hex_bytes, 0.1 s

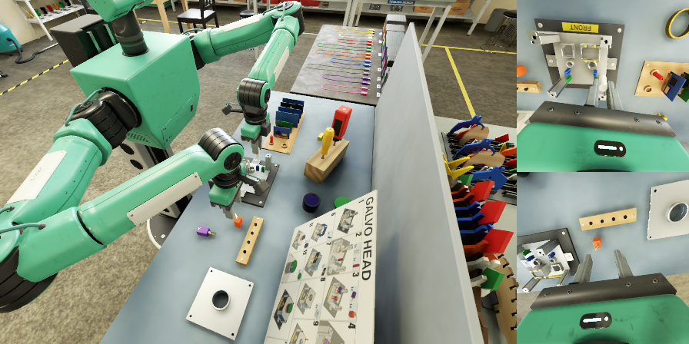R -83 532 342, 1 100 0, -32 0 -95, 42. L -21 553 589, 1 100 0, 45 -1 89, 15. Base. Camera 666, -2 75 66, 100 3 0

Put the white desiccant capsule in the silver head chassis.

8008008008008008009D88207AE82B8027F77A3FFF800800800
